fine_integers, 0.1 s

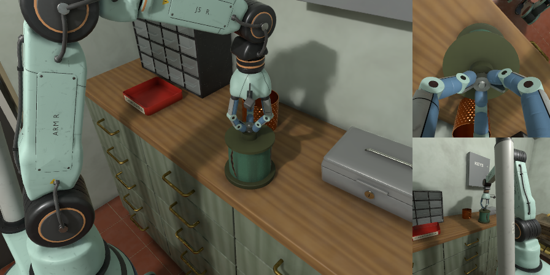R 405 -98 158, -1 1 -100, -19 98 1, 18, tips 0 -16 146, 15 9 146, -15 9 146. Base. Camera -82 -541 638, 49 62 -62, 74 -67 -8
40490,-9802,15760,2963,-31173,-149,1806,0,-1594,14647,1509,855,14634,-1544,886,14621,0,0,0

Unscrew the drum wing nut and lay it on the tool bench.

40520,-9805,15957,9324,-29977,-90,344,0,-708,14255,215,251,14037,-484,314,14101,-11,-14,0
